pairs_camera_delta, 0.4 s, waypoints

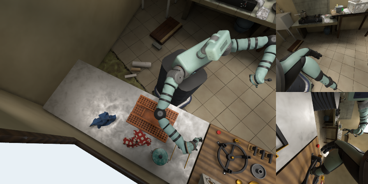R 471 414 1182, 56 61 56, 52 -78 34, 61, tips 13 2 104, 18 76 105, 4 77 105. L 975 -85 1275, 53 51 68, -4 81 -58, 81, tips 13 11 103, 18 -88 105, 3 -90 105. Base. Camera 1430, -3 -34 -94

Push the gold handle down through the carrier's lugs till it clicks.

R: position x=-57 y=-21 z=+22 rotation rx=+15.4 ry=-19.6 rz=+2.4 grip=+1 thumb thumb_x=+0 thumb_y=+0 thumb_z=+0 middle middle_x=+0 middle_y=+0 middle_z=+0 | L: position x=+0 y=+0 z=+0 thumb thumb_x=+0 thumb_y=+0 thumb_z=+0 index index_x=+0 index_y=-2 index_z=+0 middle middle_x=+0 middle_y=+0 middle_z=+0 | base forward=+0 left=+0 turn_left=+0.0
